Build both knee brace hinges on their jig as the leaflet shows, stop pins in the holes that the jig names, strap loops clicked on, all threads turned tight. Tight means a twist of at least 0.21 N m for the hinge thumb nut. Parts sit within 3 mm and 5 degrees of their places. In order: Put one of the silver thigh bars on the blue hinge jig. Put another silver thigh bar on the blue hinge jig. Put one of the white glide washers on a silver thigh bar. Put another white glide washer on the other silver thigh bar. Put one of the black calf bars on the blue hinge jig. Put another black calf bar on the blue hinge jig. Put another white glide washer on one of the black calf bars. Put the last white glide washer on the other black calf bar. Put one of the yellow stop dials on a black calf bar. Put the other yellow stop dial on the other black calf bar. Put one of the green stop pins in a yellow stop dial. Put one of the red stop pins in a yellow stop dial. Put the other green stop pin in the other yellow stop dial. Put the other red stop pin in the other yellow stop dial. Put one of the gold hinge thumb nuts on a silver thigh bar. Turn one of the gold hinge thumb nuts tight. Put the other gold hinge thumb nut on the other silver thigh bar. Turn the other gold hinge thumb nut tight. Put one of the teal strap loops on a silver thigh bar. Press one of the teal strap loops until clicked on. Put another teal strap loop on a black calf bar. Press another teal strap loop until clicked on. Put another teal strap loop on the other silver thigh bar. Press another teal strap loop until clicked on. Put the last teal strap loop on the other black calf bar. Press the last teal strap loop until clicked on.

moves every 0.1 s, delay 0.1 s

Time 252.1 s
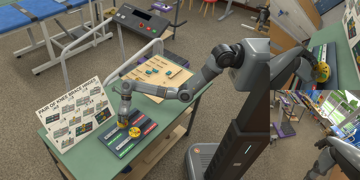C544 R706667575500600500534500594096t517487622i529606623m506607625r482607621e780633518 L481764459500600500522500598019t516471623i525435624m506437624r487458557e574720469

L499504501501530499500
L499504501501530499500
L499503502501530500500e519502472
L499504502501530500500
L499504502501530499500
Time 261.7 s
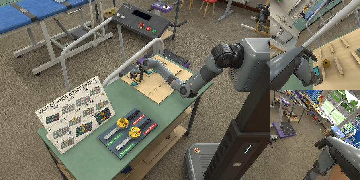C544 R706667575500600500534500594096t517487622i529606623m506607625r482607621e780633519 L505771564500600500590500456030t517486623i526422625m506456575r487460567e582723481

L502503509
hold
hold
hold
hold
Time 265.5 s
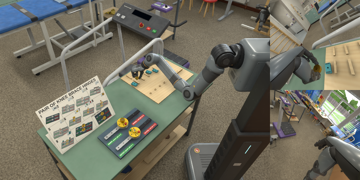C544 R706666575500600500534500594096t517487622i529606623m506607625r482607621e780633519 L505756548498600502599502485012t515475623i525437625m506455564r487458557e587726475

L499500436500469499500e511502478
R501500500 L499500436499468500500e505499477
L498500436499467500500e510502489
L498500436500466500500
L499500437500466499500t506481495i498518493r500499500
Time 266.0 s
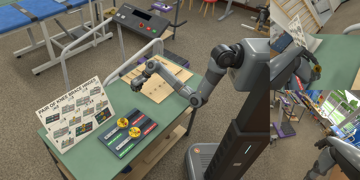C544 R706666575500600500534500594096t517487622i529606623m506607625r482607621e780633518 L503756513498600501591501541012t515475623i525437625m506455564r487458557e595728465

L499500437499466499500
L498501437499467499500
L498501436499468499500
R499500500 L498500435499469500500e493497494
L499500436500471500500e490496491
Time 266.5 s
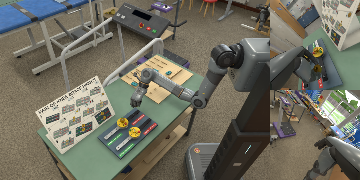C544 R706666575500600500534500594096t517487622i529606623m506607625r482607621e780634518 L502756478499600501549499587012t516475624i525437625m506455564r486457557e596728465

L499500437500474499500e489495491
L499501443499478499500e489495491
L499502451499482500500
R501500500 L499504464499488500500
L499505478500493500500
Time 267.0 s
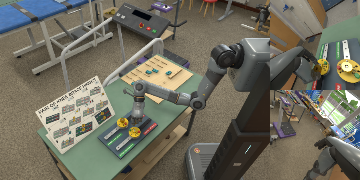C544 R706667575500600500534500594096t517487622i529606623m506607625r482607621e780633519 L501757446500600501506499600012t516475624i525437625m506455564r486457557e591726460

L500504490
R500500500
L501500500499500500500
hold
L500500500
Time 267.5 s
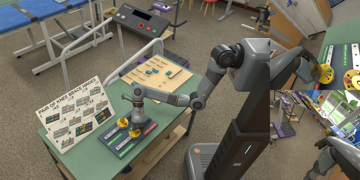C544 R706666575500600500534500594096t517487622i529606623m506607625r482607621e780633519 L501759440500600501499499600012t516475624i525437625m506455564r486457557e590725458

L500502500
L499503500
L500504500
L500505500
R500500500 L500505500
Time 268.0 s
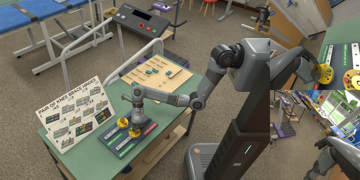C544 R706666575500600500534500594096t517487622i529606623m506607625r482607621e780633519 L501760440500600501499499600012t516475624i525437625m506455564r486457557e590725459

L500505500
L500499500
hold
hold
hold
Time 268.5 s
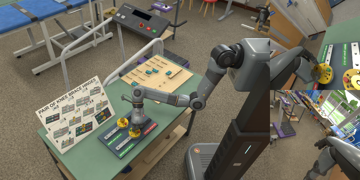C544 R706666575500600500534500594096t517487622i529606623m506607625r482607621e780633519 L501761440500600501499499600012t516475624i525437625m506455564r486457557e590725459

hold
hold
L500497500
L500495500
L500495500
hold
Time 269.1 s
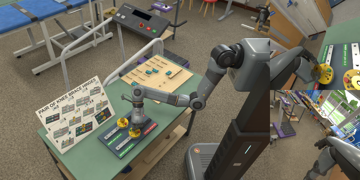C544 R706666575500600500534500594096t517487622i529606623m506607625r482607621e780633519 L501759440500600501499499600012t516475624i525437625m506455564r486457557e590725459

hold
hold
L500501500
hold
L500502500
L500504500
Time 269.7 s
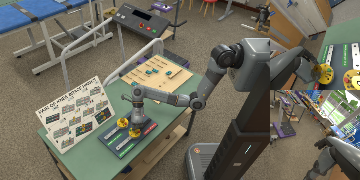C544 R706666575500600500534500594096t517487622i529606623m506607625r482607621e780633519 L501759440500600501499499600012t516475624i525437625m506455564r486457557e590725459

L500506501
L500506501
L500504500
hold
hold
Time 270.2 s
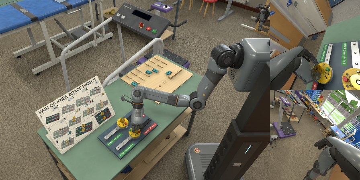C544 R706666575500600500534500594096t517487622i529606623m506607625r482607621e780633519 L500762440500600501499499600012t516475624i525437625m506455564r486457557e590725459

Lt505483496i499515495
Lt502493499i499506498
L500500500t500501500i500499500
hold
Lt500502500i500499500
Lt500502500i500499500
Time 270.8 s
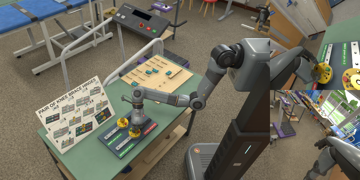C544 R706666575500600500534500594096t517487622i529606623m506607625r482607621e780633519 L500762440500600501499499600015t516477624i525435625m506455564r486457557e590725459

Lt500504500i500496500m500500501
Lt500503500i500494500m500501505r500502504
Lt501500500m500502507r500503507
Lt500499500m500501507r500502507
Lt500499500m500500506r500501505
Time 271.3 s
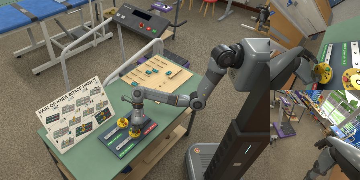C544 R706666575500600500534500594096t517487622i529606623m506607625r482607621e780633519 L500762440500600501499499600021t516480624i526429625m506456568r487459561e590725459

Lr500500503
Lr500500502
Lm500500501
L500501500
hold
L501502500
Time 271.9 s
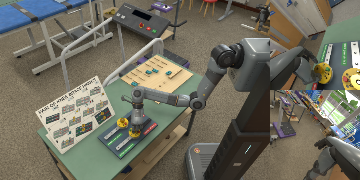C544 R706666575500600500534500594096t517487622i529606623m506607625r482607621e780633519 L500762440500600501499499600020t517479624i526428625m506457574r487460566e590725459

hold
hold
hold
L500500500500502501500t500495500i499506500
L500501501500504501500t500494500i499507500
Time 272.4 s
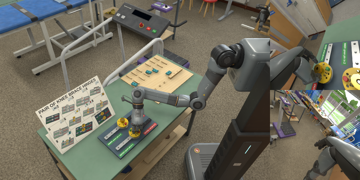C544 R706666575500600500534500594096t517487622i529606623m506607625r482607621e780633519 L501763440500600501500499600020t517479624i526429625m506457575r487460566e591725459

L500501500500505500500i499507500
L500500500500505500500t500501500i499507500
L500501500500507500500t501495499i500506498
L500502499500513500500t501488497i499512496m500500498r500500498
L499502499500531500500t502481495i499517493m500500497r500500497
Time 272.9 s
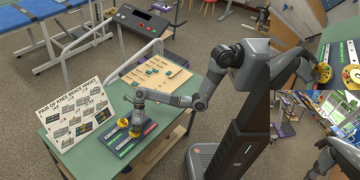C544 R706666575500600500534500594096t517487622i529606623m506607625r482607621e780633519 L501763440499600500512500599013t517475624i525436625m506457574r487460566e593726457

L498502499500549500500t502480494i499518493m500500497e537495462
L499502499500556500500t503481495m500500497r500500497
L499502499500557500500t504482495m500500497r500500497e533480451
L498502499500556500500m500500497r500500497
L498502499501554499500m500500497r500500497e513467449
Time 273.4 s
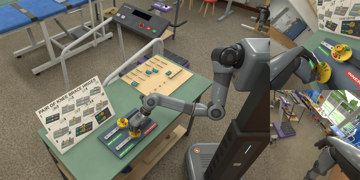C544 R706666575500600500534500594096t517487622i529606623m506607625r482607621e780633519 L500763440499600500587501549011t515474623i525436625m506456569r487460561e609721438

L498502500501552499500
L499502500501551500500m500500497r500499497
L499502500501549500500
L499503500500547500500
L499503499500545499500t505482495m500499498r500499499e467465483
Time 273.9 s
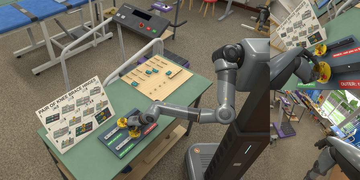C544 R706666575500600500534500594096t517487622i529606623m506607625r482607621e780634519 L499764440499600500590501456011t515474623i525437625m506456565r487459557e607699412

L499503499500545499500e469496504
L498503501501546499500e470520520
L499503502501549499500e462519525
L500503502500554499500
L500503502500546499500
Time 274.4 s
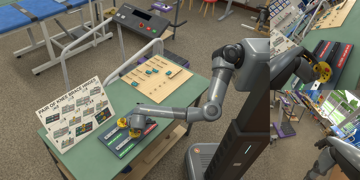C544 R706666575500600500534500594096t517487622i529606623m506607625r482607621e780633519 L499764441499600500522501403011t516474623i525436625m506455564r487458557e590696414

L499502501500524499500
L499502501500507499500
hold
L500502500
Lt502490498i499510497
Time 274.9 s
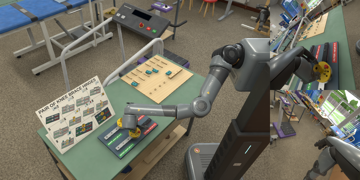C544 R706667575500600500534500594096t517487622i529606623m506607625r482607621e780633519 L499764441499600501490501400011t516474623i525436625m506455564r487458557e578694419

L499502500500499500500t501499500i500501500
L500500500501498500500t500501500i500499500
L500499500501497500500t500501500i500499500
L499499500500495500500t500502500i500498500
L499498500500491500500t500502500i500498500
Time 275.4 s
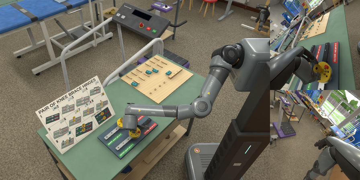C544 R706666575500600500534500594096t517487622i529606623m506607625r482607621e780633519 L499763441499600501494501400015t515476623i525434625m506455564r487458557e579694418

L500498500500480499500t501503500i500497500
L501499499500461499500i500497500m500500502r500501502e539515492
L501500498500447500500e553527499
L501500498500442501500t501500500i500498500m500501505r500501505
L500499498500444501500m500501507r500501506e547526513
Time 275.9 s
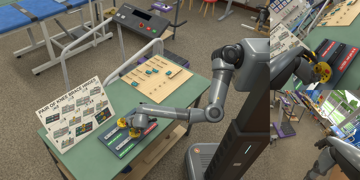C544 R706666575500600500534500594096t517487622i529606623m506607625r482607621e780633519 L499763440500600501557500417019t516479623i526430625m506455566r487459558e594700416

L500499500500449501500m500501507r500501506
L500500500500452500500m500500505r500500504
L501501500500452500500r500500503e517521524
L501501499500452500500m500499502e508511513
L501500500499451500500e498508511
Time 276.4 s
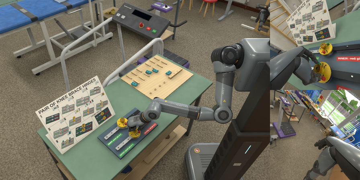C544 R706666575500600500534500594096t517487622i529606623m506607625r482607621e780633519 L499763440500600502600500499019t517479623i526429625m506457574r487460566e612713426

L502501500499449500500m500500501e490516524
L501501500499446500500
L501501501499443499500
L501501502499442499500e462517544
L501500502499442499500
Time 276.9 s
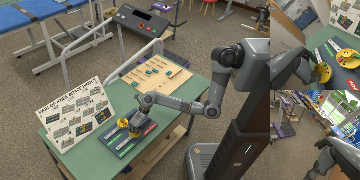C544 R706666575500600500534500594096t517487622i529606623m506607625r482607621e780633519 L500763439499600503554498584019t517479623i526429625m506456575r487460567e606723441

L501499502499451499500e460505544
L501500502499473499500
hold
hold
hold
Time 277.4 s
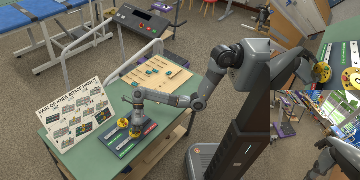C544 R706666575500600500534500594096t517487622i529606623m506607625r482607621e780633519 L501763440499600501500499600019t517479623i526429625m506456575r487460567e591725457

hold
L500499500500502499500t500496500i500504500
L501499499499504499500i500505500
L501500499499505500500t500496500i500505500
L500500500500505500500t500497500i500505500
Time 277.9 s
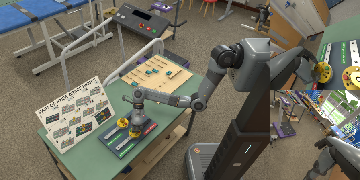C544 R706666575500600500534500594096t517487622i529606623m506607625r482607621e780633519 L501763440500600500504500600014t517476623i525433625m506456575r487460567e592725457

L500500500500507500500t500502500i500505500
L500501500500513500500t500495499i499506498m500500499r500500499
L499502499501531500500t501488497i499512496m500500497r500500497
L498502499501549500500t502481495i499516494
L499502499500557500500t502482495m500500497r500500497e539487455
